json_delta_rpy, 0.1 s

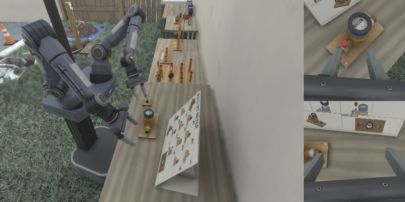R 536 -278 1037, 58 21 -79, 34 -94 0, 110. L 448 -5 1011, 50 -35 -79, -57 -82 1, 44. Base. Camera 811 -722 1673, -29 70 -66, 93 37 -1

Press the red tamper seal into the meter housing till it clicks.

{"left": {"position": {"x": -9.2, "y": 0.3, "z": 7.4}, "rotation": {"roll": 0.0, "pitch": -0.1, "yaw": 1.2}, "grip": 0.70}}
